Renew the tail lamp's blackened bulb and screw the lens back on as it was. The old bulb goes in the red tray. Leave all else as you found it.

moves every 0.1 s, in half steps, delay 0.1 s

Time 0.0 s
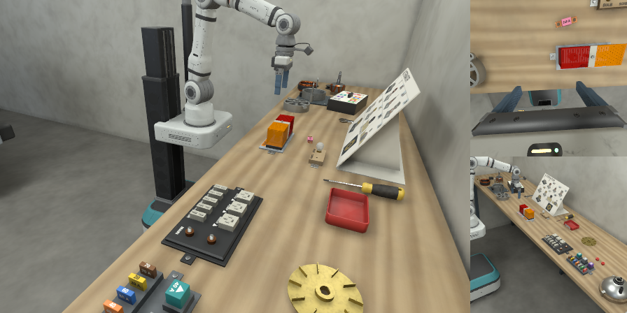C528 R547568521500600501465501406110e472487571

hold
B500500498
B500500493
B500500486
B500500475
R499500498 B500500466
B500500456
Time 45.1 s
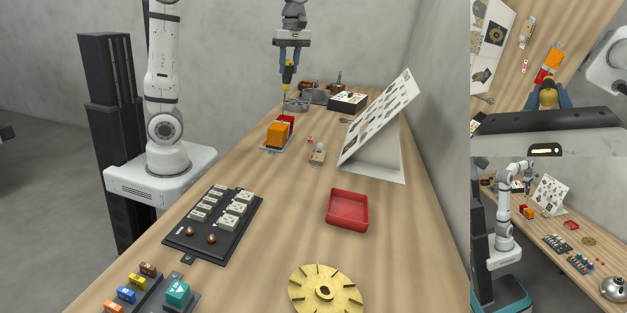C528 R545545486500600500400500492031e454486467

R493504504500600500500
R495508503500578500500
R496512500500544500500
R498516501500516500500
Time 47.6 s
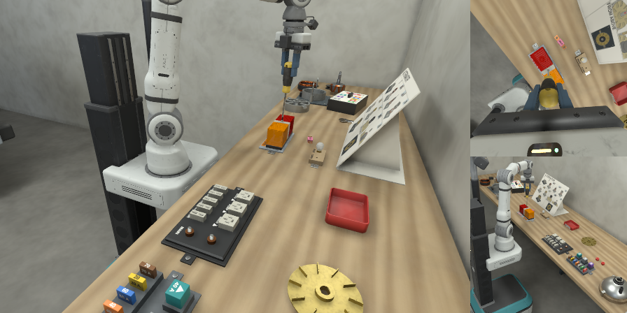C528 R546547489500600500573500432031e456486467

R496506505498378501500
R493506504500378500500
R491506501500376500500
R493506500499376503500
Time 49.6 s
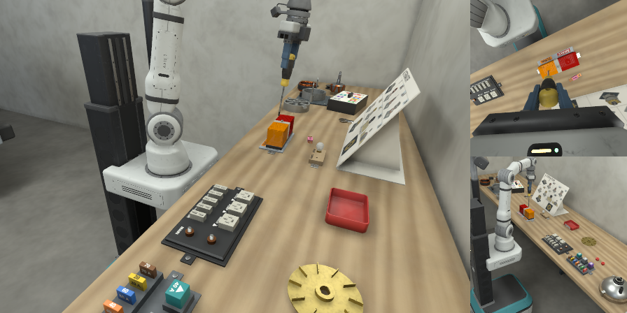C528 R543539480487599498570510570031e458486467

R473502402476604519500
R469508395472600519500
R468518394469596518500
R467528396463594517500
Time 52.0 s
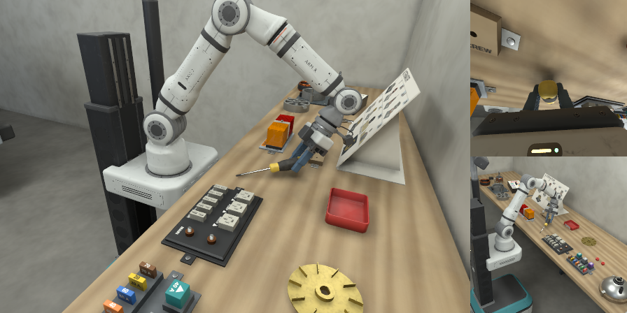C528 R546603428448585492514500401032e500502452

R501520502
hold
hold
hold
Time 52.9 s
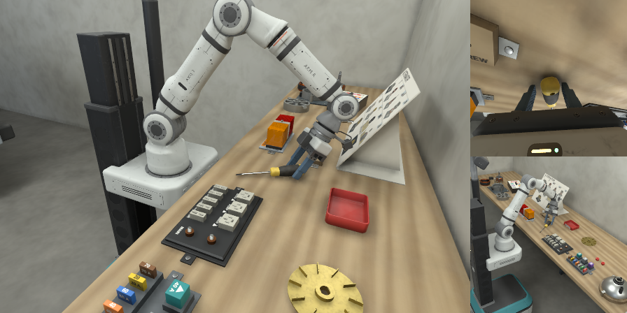C528 R547606429451587493514500401051e501503451

R516420507502496496500
R516396519506488494511
R508394546515474489500
R501410573522462482527
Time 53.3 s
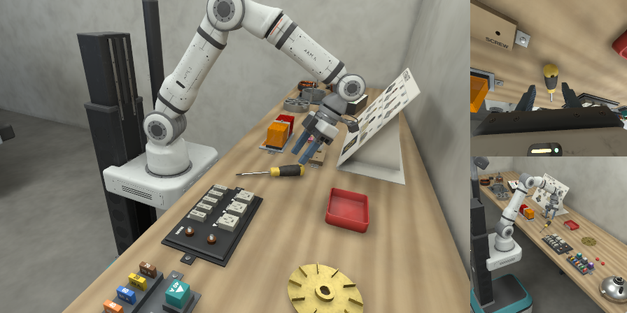C528 R550591430453588493518502402052e495499453

R493436599523454480500
R488462615520454479513
R486486624518454480500
R484500627518454480500
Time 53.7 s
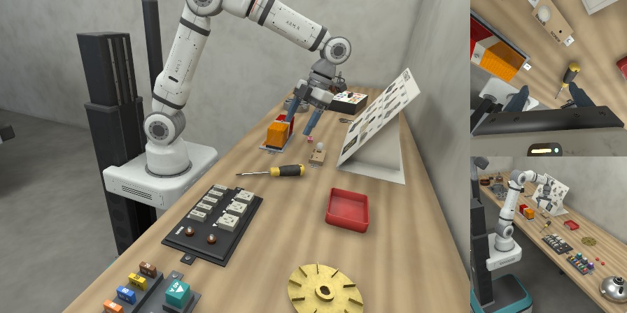C528 R549577450468595495548511413082e480491462

R484512627516452479500
R484520623514450476500
R488524602514450476500
R491524577510452478500
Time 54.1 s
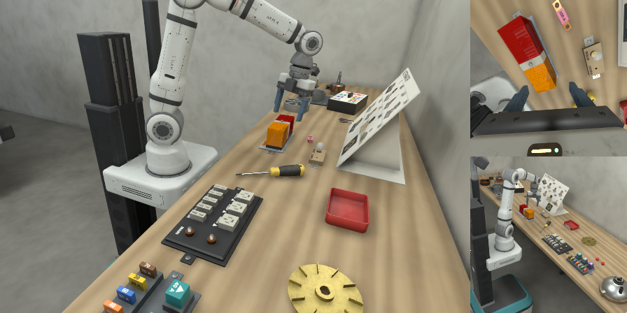C528 R546578477485599497577509437082e468488468

R498518545506464483500
R500510521505478488500
R500504504503488494500
hold
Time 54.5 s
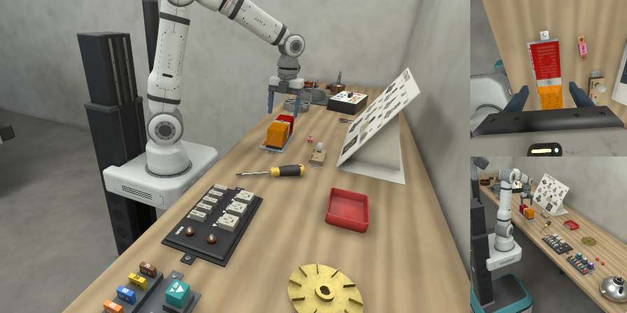C528 R545582488499600500592501461082e462487469

R500502500500500500500
R500500500
R500502500
R500514500
R502528499500500500497
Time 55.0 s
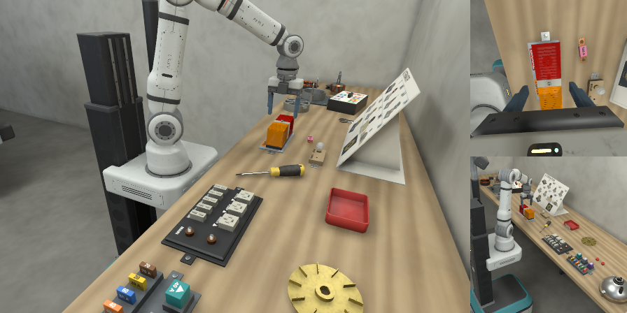C528 R545582488500600500593500462082e462487469

R501546497
R501556497
R500548500
R500532500
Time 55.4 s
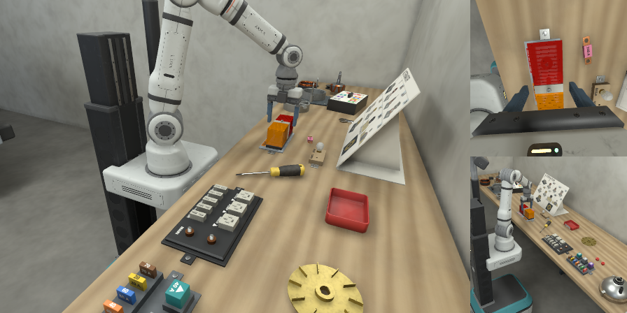C528 R545591488500600500593500462082e466487470

hold
R500504500500502500497
R500500500
R500500500500500500497
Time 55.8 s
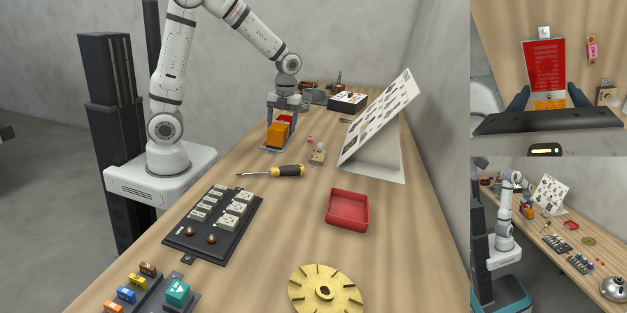C528 R545596488500600500592500462075e468488470

hold
R500500500500500500497
hold
R500500500500500500497
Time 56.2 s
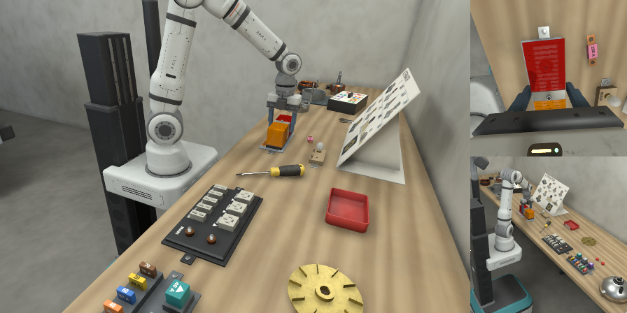C528 R545596488500600500592500462069e468488470

hold
R500498500500500500497
hold
R500500500500500500497
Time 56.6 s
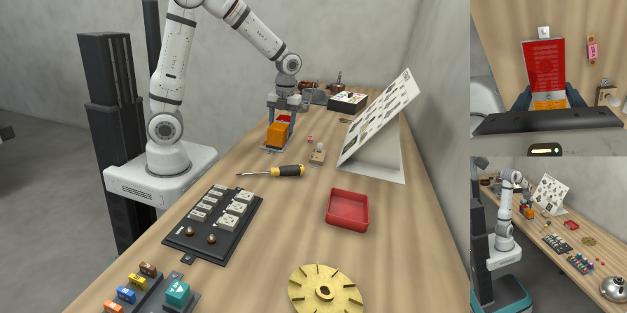C528 R545596488500600500592500462063e468488470

hold
R500500500500500500497
hold
R500500500500500500497
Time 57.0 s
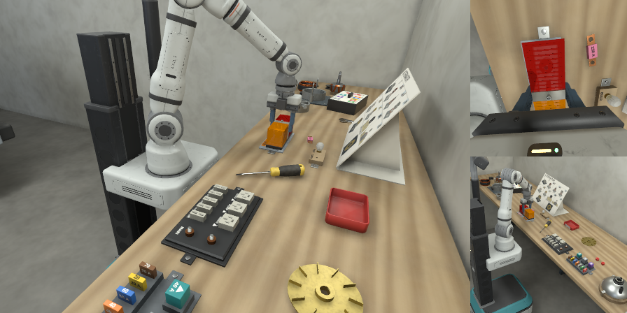C528 R545596488500600500592500462057e468488470

hold
R500500500500500500497
hold
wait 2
R500484500
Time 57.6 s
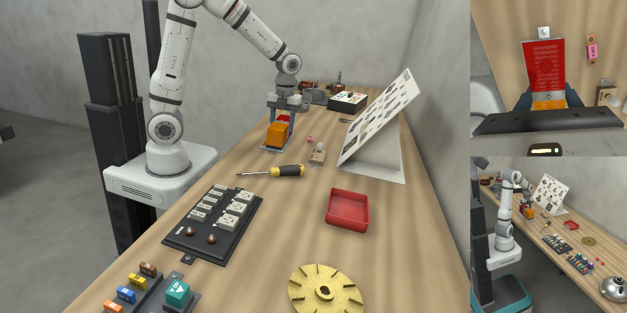C528 R545596488500600500592500462057e468488470

R500464500
R500434500
R494416501
R468426512
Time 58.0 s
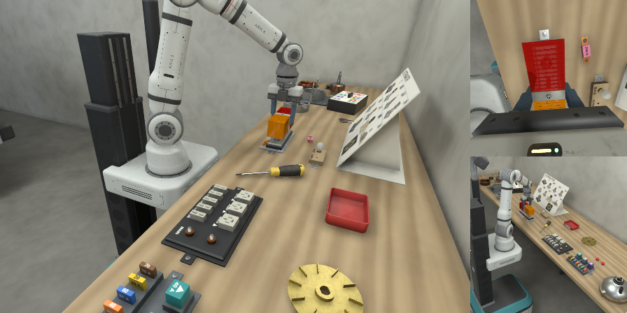C528 R545586488500600500592500462057e465487469

R440452524
R421484532
R420512533
R438548525
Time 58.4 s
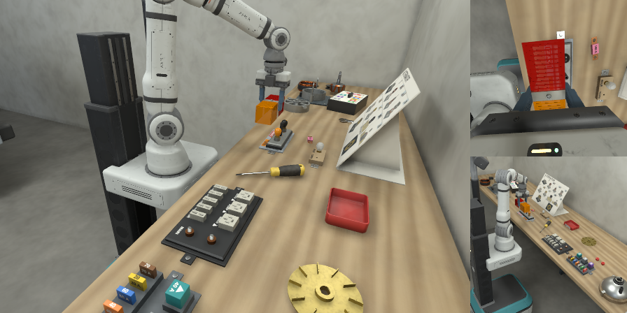C528 R532578493500600500592500462057e451485467

R462576515
R483586507
R495580503
R500558500
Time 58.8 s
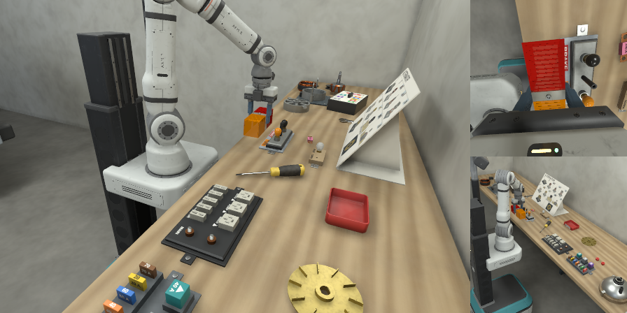C528 R525594496500600500592500462057e451485467

R500534500500500500521
R500512500
hold
hold
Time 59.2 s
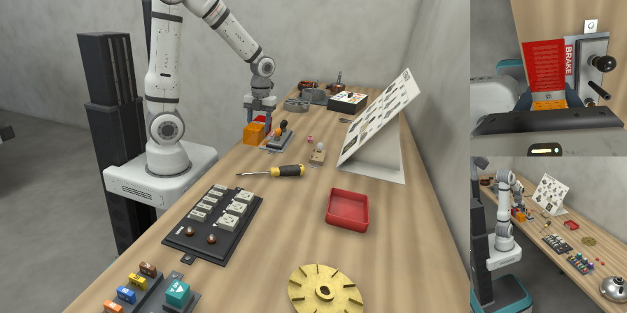C528 R525600496500600500592500462061e456486469

R499500498
hold
R500500500
hold
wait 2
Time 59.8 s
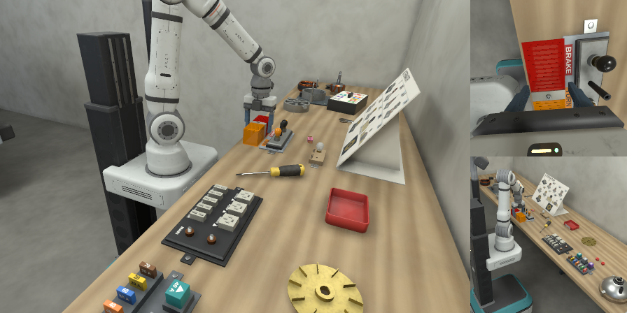C528 R525600496500600500592500462078e456486469

R500484500
R500464500
R504436500
R517416502500500500497
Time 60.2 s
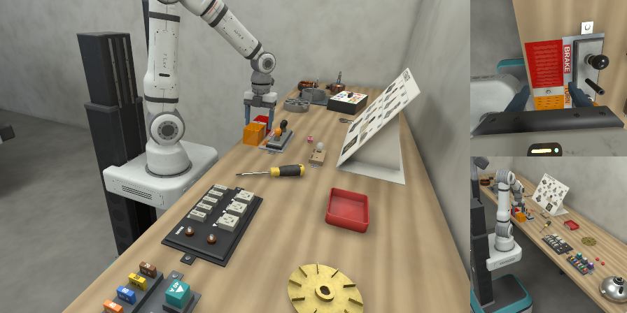C528 R525595496500600500592500462078e454485468

R547424505500504500500
R579448509500506500500
R598480513501506502497
R595506512500506500500
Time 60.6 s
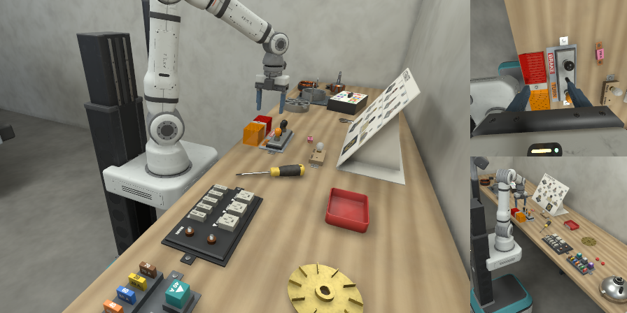C528 R537581497500600500591500459072e454486468

R567520507500506500497
R537524504500504500500
R513516502499502498497
hold
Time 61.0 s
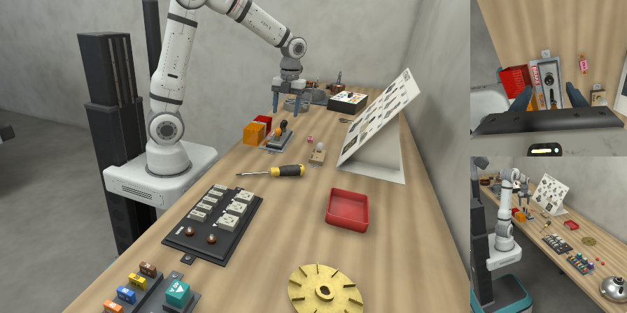C528 R549585498499600500590501456066e469488472

R500500500502500499497
hold
R500500500500500500497
hold
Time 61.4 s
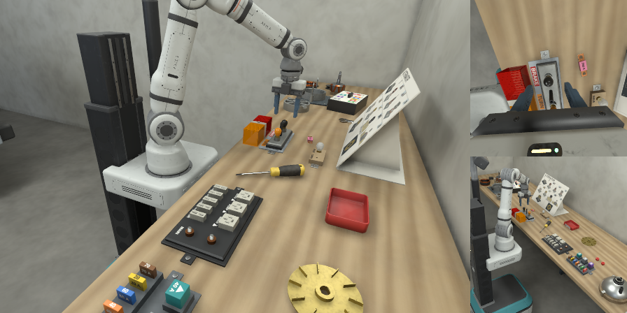C528 R550585498500600500590500456060e469488472

R500500500500500500497
hold
R500500500500500500497
hold
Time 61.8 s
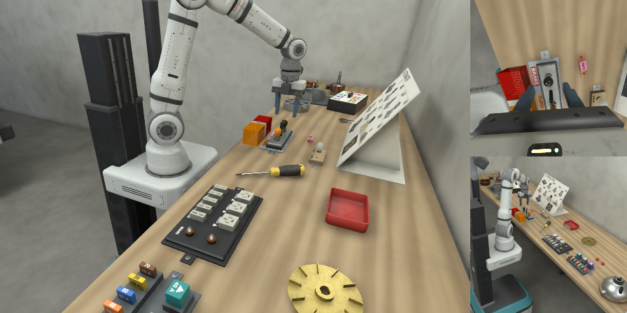C528 R550585499500600500590500456054e469488472

R500498500500500500497
hold
R499500498500500500497
hold
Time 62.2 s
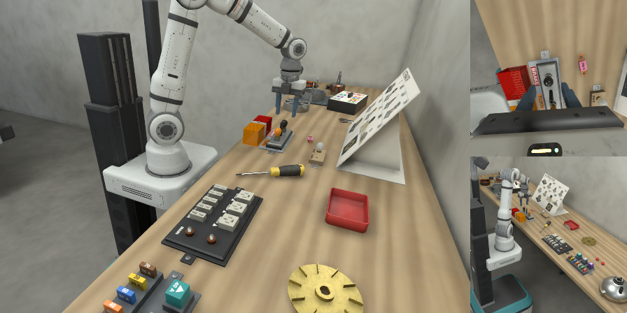C528 R550585499500600500590500456048e469488472

R500500500500500500497
R500504500
R500514500500500500496
R500526500
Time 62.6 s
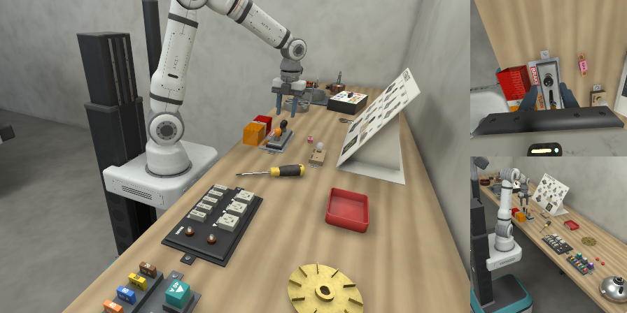C528 R550586498500600500590500456041e469488472

R498540501500500500497
R498544501
R500534500
R500520500
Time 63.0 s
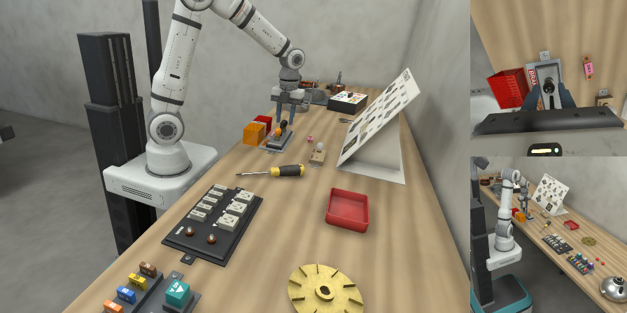C528 R549594498500600500590500456038e472489473

R500508500
hold
R500500500500500500496
hold
R500500500500500500496
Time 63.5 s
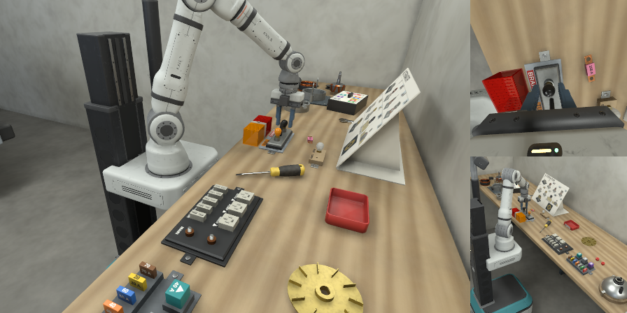C528 R550596498500600500590500456038e474490474

R500498500500500500496
R500498500500500500496
R500500500500500500496
R500500500500500500496
